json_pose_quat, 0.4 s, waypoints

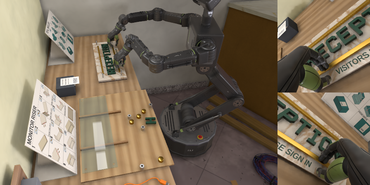R 654 -257 44, -9 -2 -100, 97 23 -9, 17, tips 15 31 124, 23 62 125, 7 63 125, -10 40 66, -21 39 60. L 584 38 44, -8 -3 -100, -97 -23 9, 17, tips 15 -30 124, 24 -62 125, 7 -63 125, -10 -40 66, -22 -39 59. Base. Camera 455 1438 984, 0 -76 -65, -100 -1 1
{"right": {"position": [0.654, -0.257, 0.044], "rotation": [0.027, -0.620, -0.783, 0.035], "gripper": 0.017, "thumb": [0.015, 0.031, 0.124], "index": [0.023, 0.062, 0.125], "middle": [0.007, 0.063, 0.125], "ring": [-0.010, 0.040, 0.066], "little": [-0.021, 0.039, 0.060]}, "left": {"position": [0.584, 0.038, 0.044], "rotation": [0.037, 0.785, -0.618, -0.024], "gripper": 0.017, "thumb": [0.015, -0.030, 0.124], "index": [0.024, -0.062, 0.125], "middle": [0.007, -0.063, 0.125], "ring": [-0.010, -0.040, 0.066], "little": [-0.022, -0.039, 0.059]}, "base": [0.000, 0.000, 0.000]}

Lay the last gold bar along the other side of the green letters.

{"right": {"position": [0.654, -0.258, 0.062], "rotation": [0.030, -0.620, -0.783, 0.040], "gripper": 0.018, "index": [0.024, 0.064, 0.125], "middle": [0.006, 0.064, 0.125], "little": [-0.021, 0.039, 0.059]}, "left": {"position": [0.583, 0.038, 0.062], "rotation": [0.040, 0.785, -0.617, -0.029], "gripper": 0.018, "index": [0.024, -0.064, 0.126], "little": [-0.021, -0.039, 0.059]}}
